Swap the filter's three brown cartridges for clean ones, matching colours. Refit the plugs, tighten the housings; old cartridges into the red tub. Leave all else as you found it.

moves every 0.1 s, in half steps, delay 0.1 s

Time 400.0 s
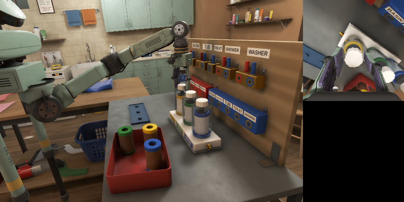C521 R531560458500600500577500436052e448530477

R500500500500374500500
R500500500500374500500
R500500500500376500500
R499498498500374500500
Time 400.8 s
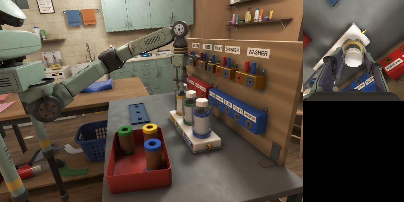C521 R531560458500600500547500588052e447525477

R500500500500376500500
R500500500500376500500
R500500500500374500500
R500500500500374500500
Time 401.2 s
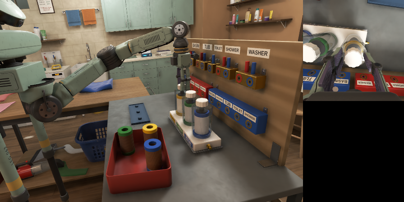C521 R531560458500600500462500592052e446523476

R500500500500376500500
R500500500500386500500e498494497
R500500500500400500481
R500500500500438500500
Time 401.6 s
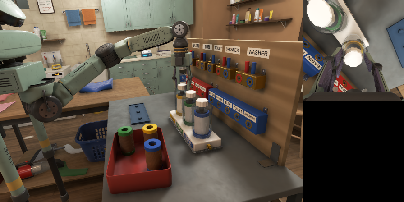C521 R531560458500600500405500531052e445520475

hold
R500500500500496500500
hold
hold
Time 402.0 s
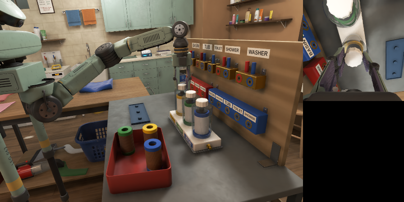C521 R531560458500600500400500503043e445520475

hold
hold
R500500500500506500500
R500500500500538500500
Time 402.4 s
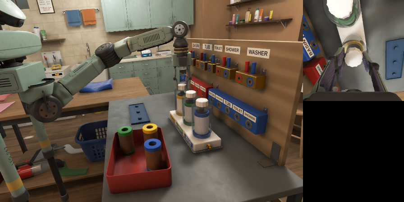C521 R531560458500600500400500503042e445520475

R500500500500572500500
R500500500500598500500
R499500498500610500500
R499500498500614500500
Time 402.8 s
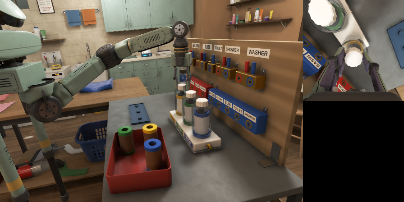C521 R531560458500600500411500546042e445521475

R499500498500618500500
R498500501500618500500
R498500501500614500500
R498500501500616500500
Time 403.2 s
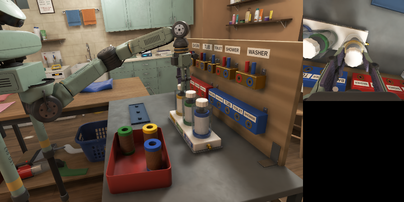C521 R531560458500600500473500596042e446524476

R498500501500616500500
R498500501500614500500
R498500501500614500500
R498500501500618500500
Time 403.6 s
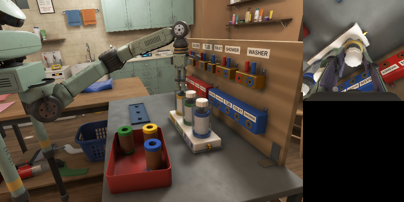C521 R531560458500600500552500586042e447527477

R498500501500618500500
R498500501500618500500
R498500501500616500500
R498500501500616500500
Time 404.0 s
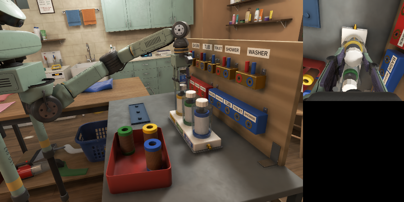C521 R531560458500600500598500519042e448529477

R500500503500618500500
R500500503500614500500
R500500503500614500500
R500500503500616500500
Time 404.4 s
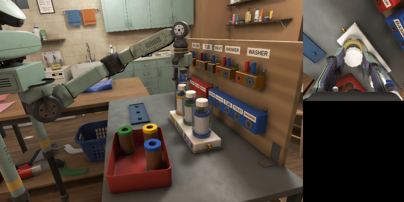C521 R531560458500600500581500441042e448530477

R501500502500616500500
R501500502500598500500
R501500502500574500510
R501500502500544500500
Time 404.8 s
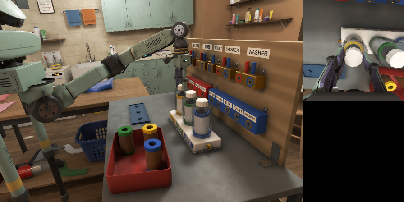C521 R531560458500600500516500401042e449532477

hold
hold
R499500498500494500500
R499500498500464500500
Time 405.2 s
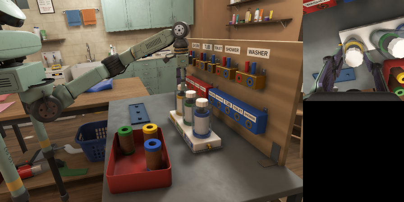C521 R531560458500600500497500400052e449532477

R500500500500428500500
R500500500500400500500
R500500500500388500500
R500500500500386500500
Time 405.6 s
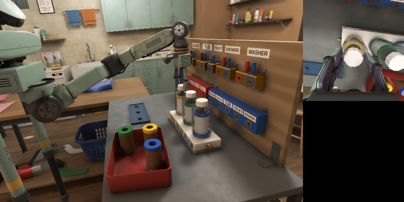C521 R531560458500600500540500408052e449531477

R500500500500382500500
R500500500500382500500
R500500500500384500500
R500500500500384500500
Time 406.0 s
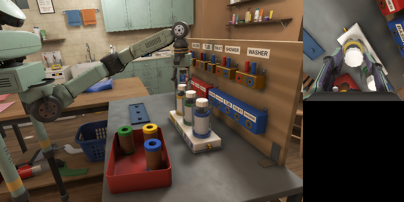C521 R531560458500600500594500467052e448530477

R500500500500382500500
R500500500500384500500
R500500500502382499500
R500500500502382499500
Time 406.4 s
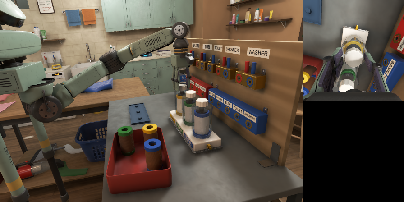C521 R531560458500600500588500547052e447528477

R500500500500382500500
R500500500500384500500
R500500500500384500500
R500500500500382500500
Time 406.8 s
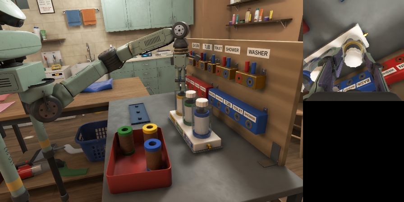C521 R531560458500600500525500597052e446525477

R500500500500382500500
R500500500500384500500
R500500500500384500500
R500500500500382500500
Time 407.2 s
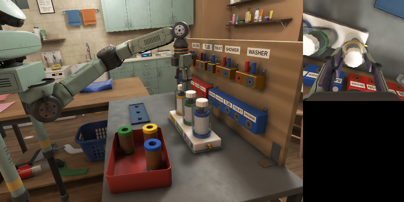C521 R531560458500600500445500584052e446523476

R500500500500382500500
R500500500500384500500
R500500500500384500500
R500500500500392500500
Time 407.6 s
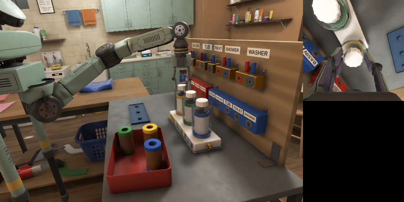C521 R531560458500600500401500516052e445520475

R500500500500408500481
R500500500500442500500
R500500500500478500500
hold
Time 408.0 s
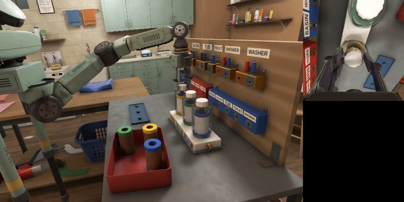C521 R531560458500600500411500455046e444518474

hold
hold
hold
hold
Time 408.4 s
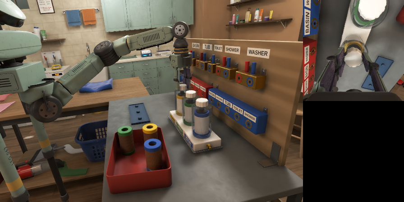C521 R531560458500600500412500453042e444518474

hold
hold
R500500500500538500500
R500500500500578500500
R500500500500606500500
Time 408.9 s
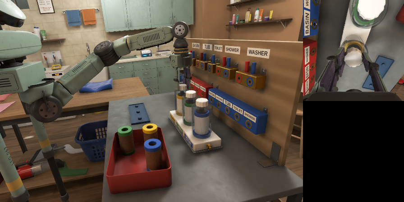C521 R531560458500600500408500461042e444518474

R500500500500612500500
R500500500500620500500
R500500500500622500500
R500500500500622500500
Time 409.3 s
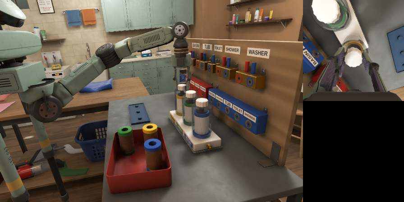C521 R531560458500600500407500537042e445521475

R500500500500620500500
R500500500500620500500
R500500500500622500500
R500500500500622500500
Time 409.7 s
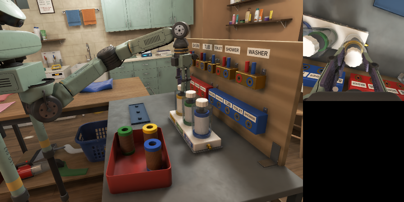C521 R531560458500600500467500594042e446524476

R500500500500620500500
R498500501500622500500
R498500501500620500500
R498500501500620500500
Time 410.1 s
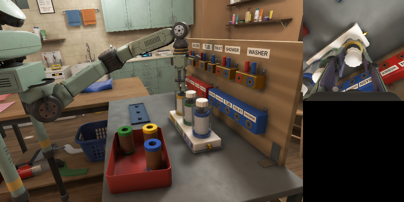C521 R531560458500600500551500586042e447526477

R498500501500622500500
R498500501500620500500
R498500501500620500500
R498500501500622500500
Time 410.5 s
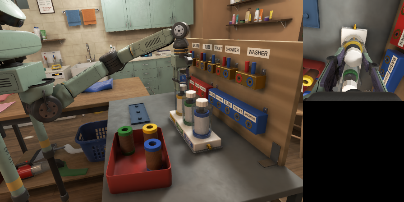C521 R531561458500600500598500518042e447529478

R498500501500622500500
R498500501500622500500
R498500501500614500500
R498500501500588500500
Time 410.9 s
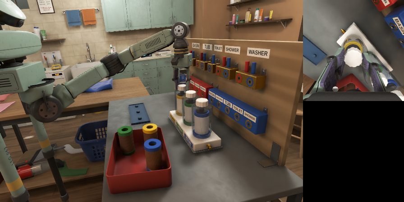C521 R531561458500600500578500437042e448531478

R498500501500562500500
R498500501500532500500
hold
hold
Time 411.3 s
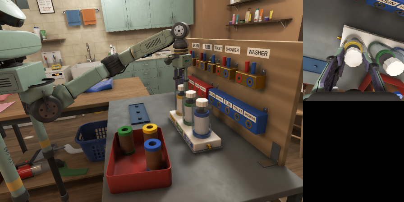C521 R531561458500600500543500410042e448531478

R500500503500502500510
R500500503500500500516
hold
hold
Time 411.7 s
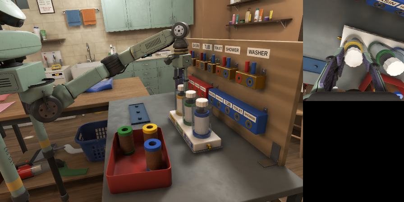C521 R531561458500600500543500410047e448531478

hold
R500496497500500500540
R500478497500500500540
R496456498500500500539
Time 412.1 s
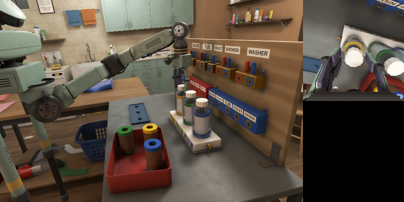C521 R531561458500600500543500410061e448531478

R479448496
R457452491
R434458484
R417460479
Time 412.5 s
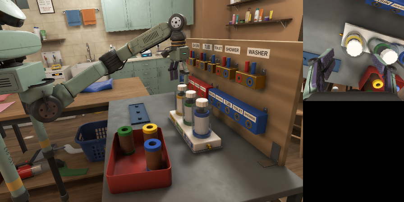C521 R526551457500600500543500410094e446527478

R409460478
R415466480
R436484484
R461500490
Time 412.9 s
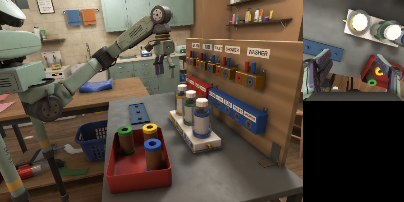C521 R509544453501600500543500410100e435523486

R483506495
R493504498
hold
hold
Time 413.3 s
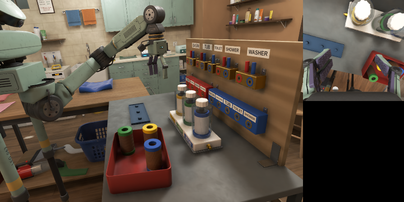C521 R504544452500600500543500410100e432523489

hold
hold
hold
hold
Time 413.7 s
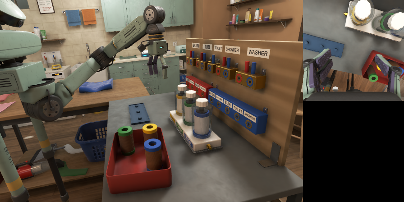C521 R504544452500600500543500410100e432524489

hold
hold
hold
